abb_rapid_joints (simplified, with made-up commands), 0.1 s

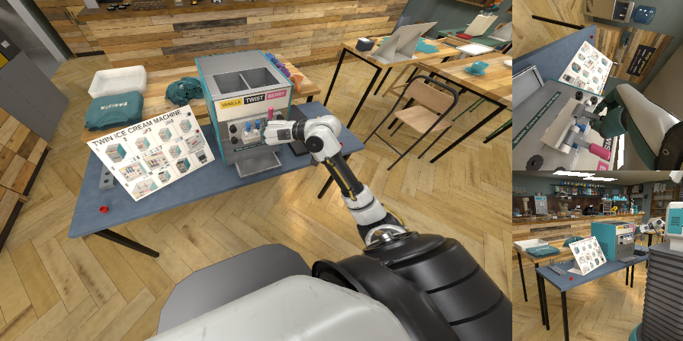R joints 9 38 127 64 -60 -87, 521 -237 1026, 88 1 -48, -2 100 -3, 1, tips 16 35 124, 16 57 125, 7 45 63, -10 43 56, -22 42 51. Torso joints 358. Base. Head -20 52. Camera 76 -31 1450, 56 -21 -80, -34 -94 1
MoveAbsJ [9.3,38.4,126.6,64.0,-60.1,-87.3], v10, fine, tool0;
g_MoveTo 0.8;
Set_thumb [15.9,35.3,123.6];
Set_index [15.9,57.0,125.1];
Set_middle [6.6,45.2,62.8];
Set_ring [-10.4,43.2,55.6];
Set_little [-21.8,41.5,50.8];
Set_torso [357.6];
Set_base [0.0,0.0,0.0];
Set_head [-20.0,51.7];

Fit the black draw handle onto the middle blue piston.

MoveAbsJ [13.2,34.1,122.8,63.2,-63.7,-92.1], v200, fine, tool0;
g_MoveTo 0.0;
Set_thumb [16.8,48.3,119.0];
Set_index [18.0,43.9,120.4];
Set_middle [6.6,45.3,63.2];
Set_ring [-10.6,43.6,55.3];
Set_little [-21.4,41.5,50.9];
Set_base [0.1,0.0,0.0];
